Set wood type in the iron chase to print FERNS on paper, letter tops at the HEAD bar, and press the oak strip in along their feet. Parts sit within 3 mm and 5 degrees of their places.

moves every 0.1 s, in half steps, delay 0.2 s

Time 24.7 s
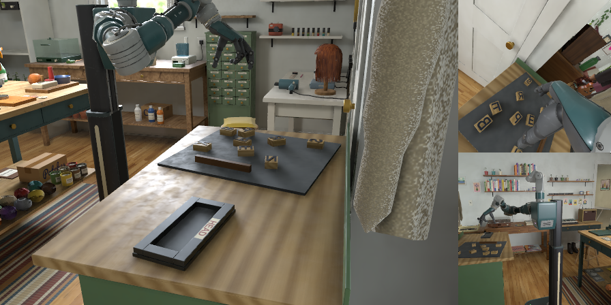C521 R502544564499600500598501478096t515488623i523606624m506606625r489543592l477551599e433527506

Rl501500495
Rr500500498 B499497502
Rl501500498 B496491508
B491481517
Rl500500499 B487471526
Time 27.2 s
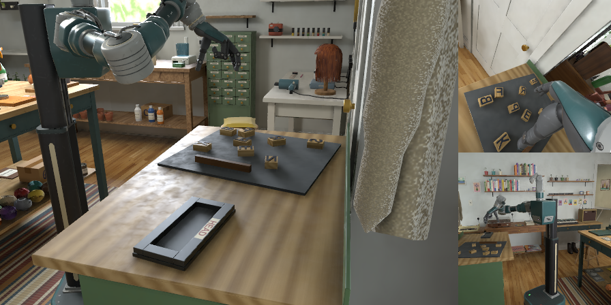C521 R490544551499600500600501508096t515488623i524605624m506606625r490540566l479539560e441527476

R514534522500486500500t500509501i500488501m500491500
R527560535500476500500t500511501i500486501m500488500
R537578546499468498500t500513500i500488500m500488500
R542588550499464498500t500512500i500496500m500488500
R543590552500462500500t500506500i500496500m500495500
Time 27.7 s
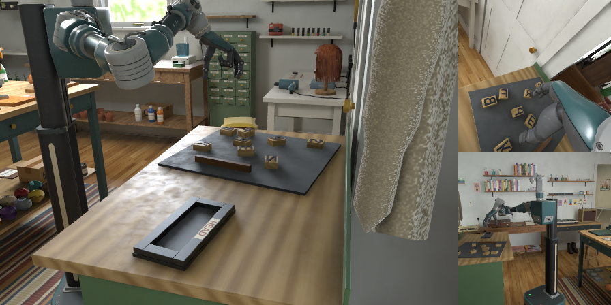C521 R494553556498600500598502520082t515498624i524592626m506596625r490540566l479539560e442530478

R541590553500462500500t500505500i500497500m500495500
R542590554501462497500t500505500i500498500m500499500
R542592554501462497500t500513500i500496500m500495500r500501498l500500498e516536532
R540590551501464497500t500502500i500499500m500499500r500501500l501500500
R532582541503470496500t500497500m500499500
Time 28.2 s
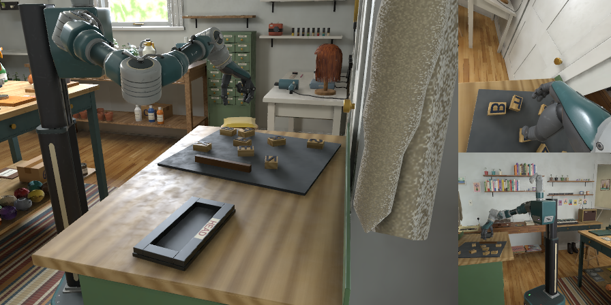C521 R506577569498600499586502552063t515509624i524586626m506587625r490540566l479539560e445542485

R522574531504478495500r500500501l500500501
R512554516503488494500
R504536507503496494500t500499500
R499518503
R498510501
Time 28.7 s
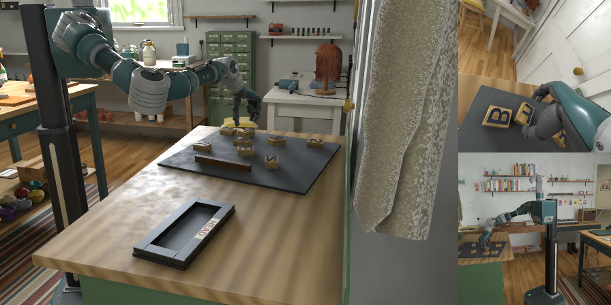C521 R512595577501600501573498568062t515508624i524585626m506585625r490540566l478539560e448550492

R498502501502500499500
hold
hold
hold
hold
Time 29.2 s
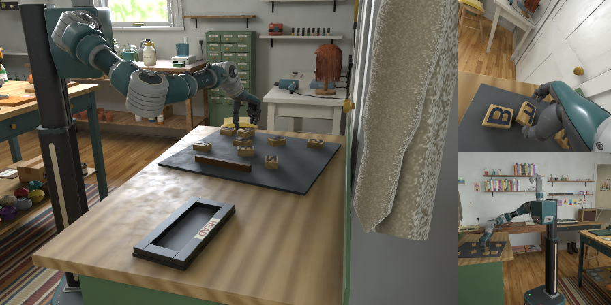C521 R512597577502600503573496568062t515508624i524585626m506585625r490540566l478539560e447551491

R497498504
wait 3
R499512503
R502524503499500498500t500503500i500498500m500497500
R502530503t500505500i500496500m500495500
R499524503t500505500i500496500
R497514502t500505500i500495500m500495500
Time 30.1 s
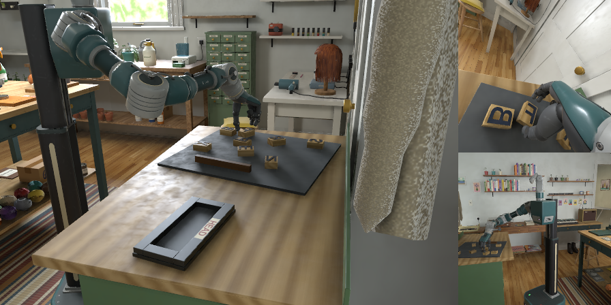C521 R513600577503600502573496568061t515509624i524585626m506585625r490540566l478539560e447552492

Rt500504500i500495500m500495500
Rt500504500i500495500m500495500
Rt500504500i500495500m500495500
R499496503t500502500i500499500m500499500
R499478503t500509499i500496499m500497499r500500498l501500498
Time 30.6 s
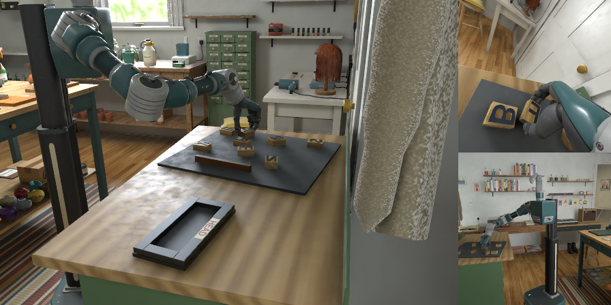C521 R513603578503600502573496568048t515515624i524578626m506578625r490540566l478539560e446554492

R496458497500502500500t501516498i499494499m500494498r500500497
R490440469500506500500t501518497i499492499m500492498l501501497
R481438437500512500500t501519497i499491499m500491498r500500497
R475458402500518500500t501518497i499490499m500490498r500500497l501500497e450460427
R471484383500522500500l500500498e432462419
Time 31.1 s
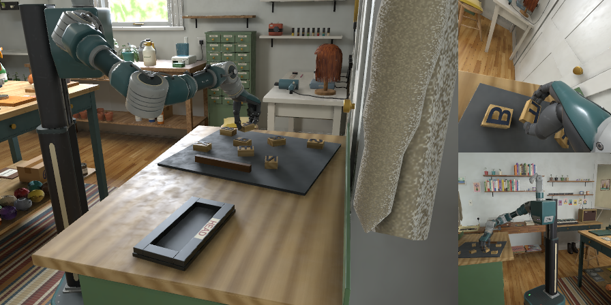C521 R512596576503600502575496566046t515516624i523577625m506577625r490540563l479539558e446551490

R469498375500524500500r500500497l500500498e421464420
R468500378500524500500l500500498e419460429
R468500378498524501500
R468498378498524501500r500501497l500501498
R469498375500524500500
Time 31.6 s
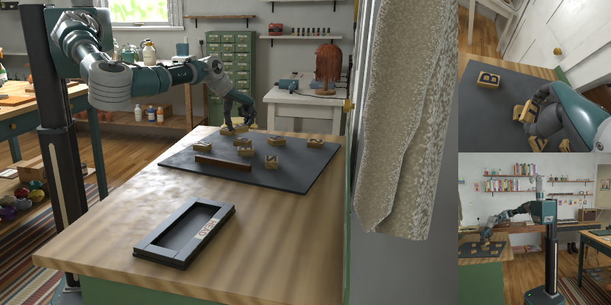C521 R505591546504600502586496551045t515516624i523576626m506576625r490540560l479540554e428541470

R469500375500524500500
R469500375500524500500
R467498376500524500500r499501499l500501499
R469498375498524501500
R469498375498524501500
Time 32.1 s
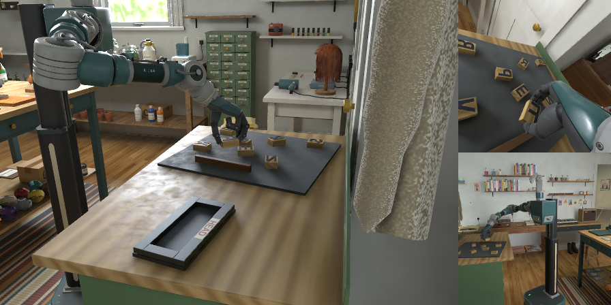C521 R497591513504600501595496531045t515516624i523576626m506576625r490541557l478541552e406526459

R470500377500524500500
R469500375500524500500
R467498376500524500500
R467498376500526500500e467466502
R468498378498526501500e471476502
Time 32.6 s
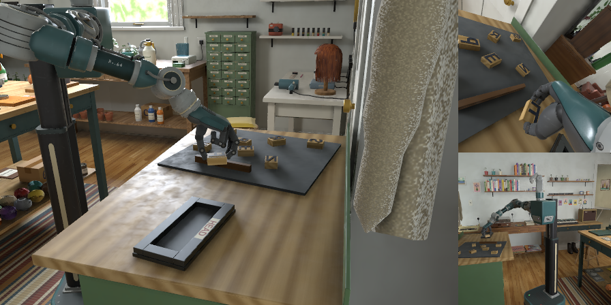C521 R489591480504600500599496510045t515516624i523576626m506576625r490542556l478542551e391510456

R470498377498524501500
R469498375500524500500
R467500376500524500500
R468498378499524498500
R469498380499524498500
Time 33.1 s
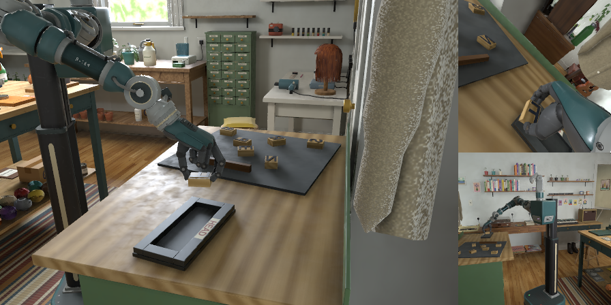C521 R481591447503600499599497487045t515516624i523576626m506576625r490542556l478542551e384503457

R469498380498524501500
R472500385498522501500
R476506404500520500500
R480512424500518500500
R487518457499510498500
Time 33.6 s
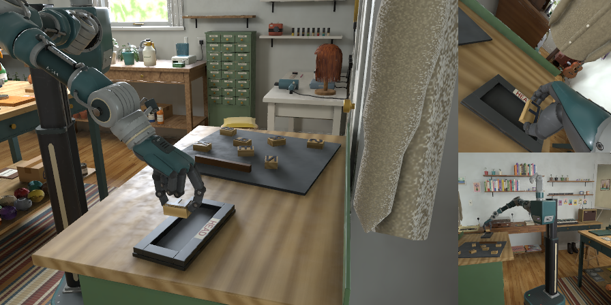C521 R473591415503600498594497467045t515516624i523576626m506576625r490542556l478542551e383506456

R495520482
R499516498
R499508503
R497502504
hold
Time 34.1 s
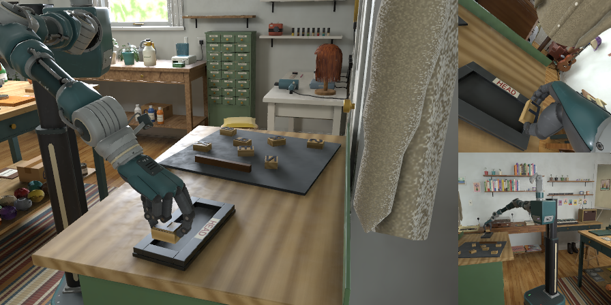C521 R471596403504600498591496460045t515516624i523576626m506576625r490542556l478542551e387510456

hold
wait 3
R499496507
hold
hold
hold
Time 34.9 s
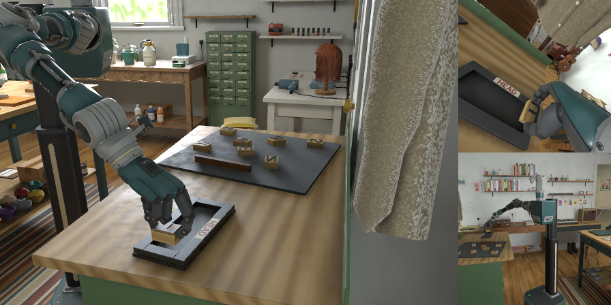C521 R471596404504600498591496460045t515516624i523576626m506576625r490542556l478542551e387510456

R501498511
R504500516
R504500519498500501500
R502500515
R501502511
R499508507
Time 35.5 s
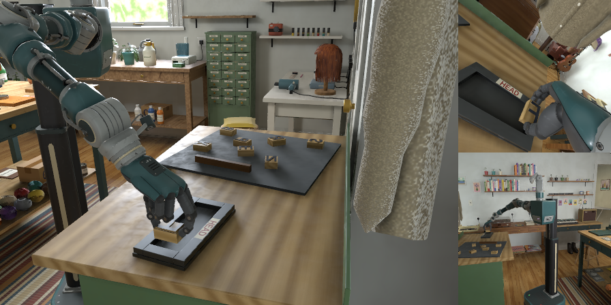C521 R471597405504600498591496460045t515516624i523576626m506576625r490542556l478542551e387510456

R497516504
R499520503
R501518502
R501514502
R502506499
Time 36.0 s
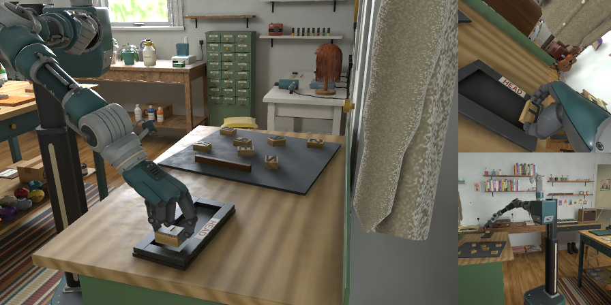C521 R472600406503600497591496460045t515516624i523576626m506576625r490542556l478542551e388511456

R503500496
R501498497
R500498500t502514498i500493499m500493498r500501500
Rt501505500i500498500m500498500
R501500502t500499500i500501500m500501500r500499500
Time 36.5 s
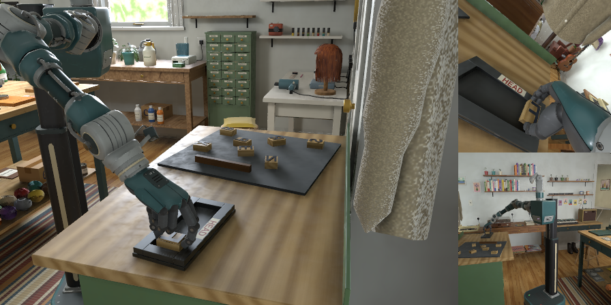C521 R472602405503600498591496460045t515516624i523576626m506576625r490542556l478542551e390513456

Ri500502500m500502500r500499500
Rt500499500i500503500m500502500
R497496504500500500500t500499500i500503500m500503500
Rt500496500i500506500m500506500r500500501l500499501
Rt500493500i500507500m500507500r500499502l500500503
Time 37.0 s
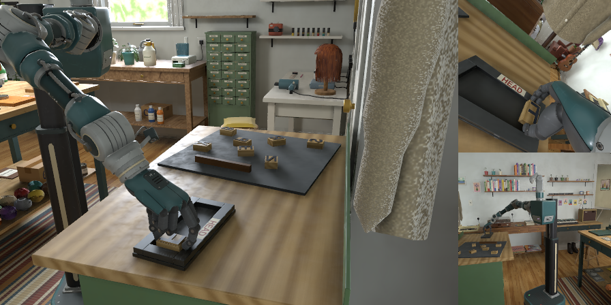C521 R472603405503600498591496460050t515513625i524578626m506577626r490541556l478542551e390513456

Rt500496500r500499506l500499503
Rr500499504l501499506
R498494505r500500503
R498476505t500497500r500500502l500500503
R500458509500498500500r500500502l500500502
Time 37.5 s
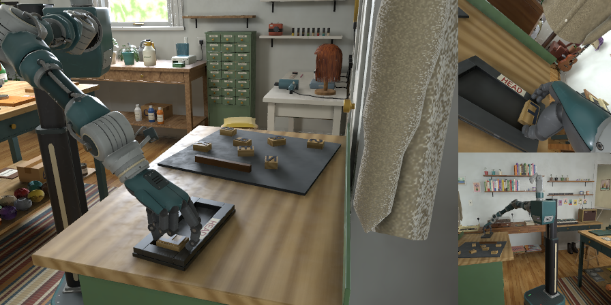C521 R472603404503600498591496460060t515510625i524585626m506585626r490540561l478540555e390513456

R504444528500482500500t500499500r500500502
R511446549500464500500t500501500r500500502l501499502
R519462572500444500500r500500502l501499501
R523484586500432500500r500500502
R527496593500426500500
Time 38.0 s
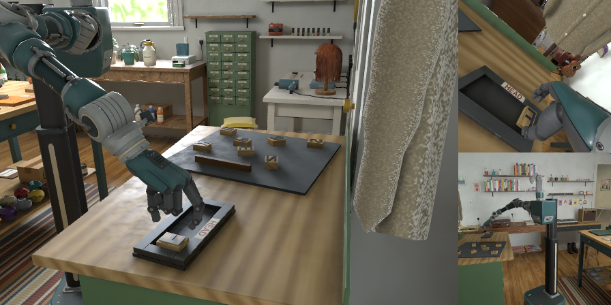C521 R474593409504600498596496471063t515507625i524585626m506585626r490540564l478540559e386510456

R526498595500424500500
R527498597500424500500
R526498595500424500500
R526500595500424500500
R526500595500424500500
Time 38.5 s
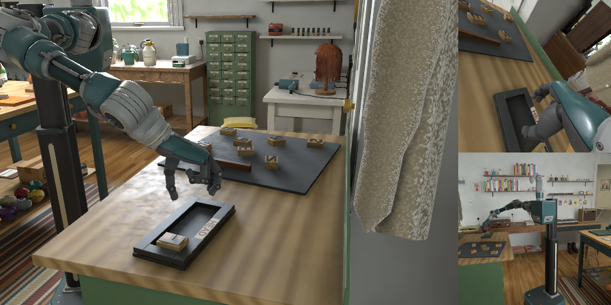C521 R480591432504600500594496535062t515508625i524585626m506585626r490540566l479539560e389513456

R526500595501424502500
R525498594501426502500
R525498594500426500500
R525498594500426500500
R526500595500426500500
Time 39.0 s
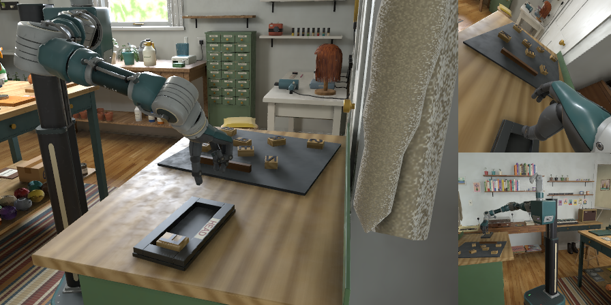C521 R488591456503600503550496586062t515508625i524585626m506585626r490540566l479539560e404520457

R526500595498426501500e589520537
R525498594498426501500e588514542
R525496594500424500500e590514550
R523498595500424500500e591516557
R523498595498426501500e588512563
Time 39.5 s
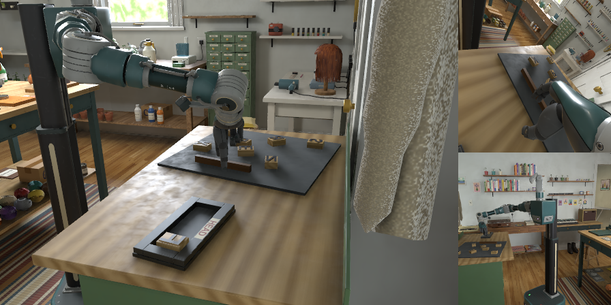C521 R495591480501600504485496599062t515508625i524585626m506585626r490540566l479539560e424526465

R523500595498426501500e587508570
R526498595500426500500
R523498595498426501500
R523498595498426501500
R522500593500426500500
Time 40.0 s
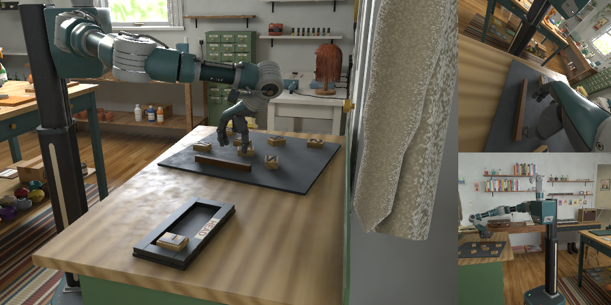C521 R503591504498600504426496567062t515508625i524585626m506585626r490540566l479539560e446528481

R522500589500430500500
R517508571497442499500
R510518551497456499500e531500563
R505524529499476498500
R501524513
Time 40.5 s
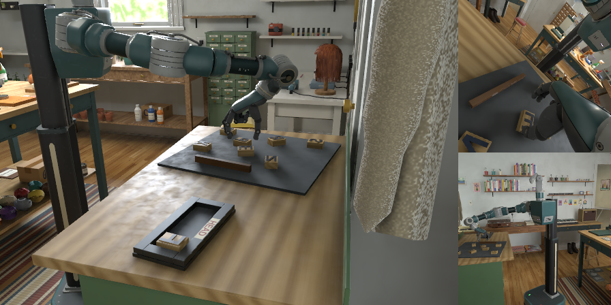C521 R509592526496600501401496511062t515508625i524585626m506585626r490540566l479539560e461529502

R497518504
R497508504
R497502504
hold
hold
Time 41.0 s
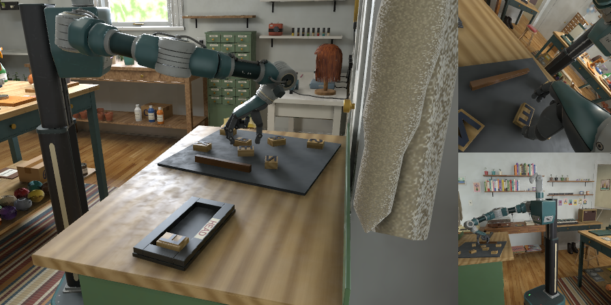C521 R510597530496600501400496501062t515508625i524585626m506585626r490540566l479539560e463531507

hold
hold
hold
R496498500
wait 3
R499512498498500501500
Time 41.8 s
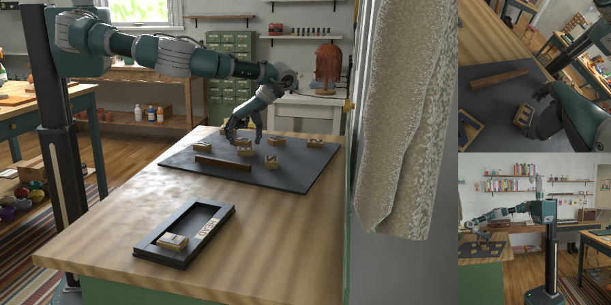C521 R510597530497600501400497501062t515508625i524585626m506585626r490540566l479539560e463531507

R501526497t500501500i500499500m500497500
R499532498497500499500t500503500i500496500m500495500
R498526501m500495500
R497514502t500504500i500496500m500495500
Rt500503500i500496500m500494500
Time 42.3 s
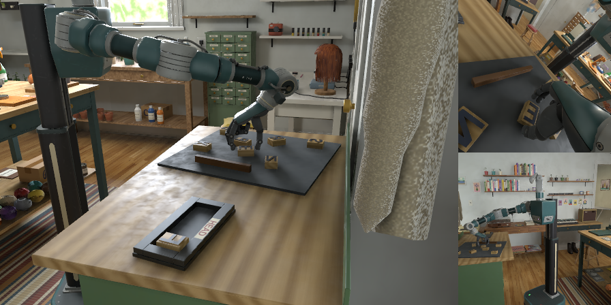C521 R511602529496600500400496501058t515510625i524583626m506582626r490540566l479539560e464533509

R498498501t500504500i500495500m500494500
Rt500504500i500495500m500494500
Rt500499500i500494500m500499500
R497494502i500494500
R497478502i500497499
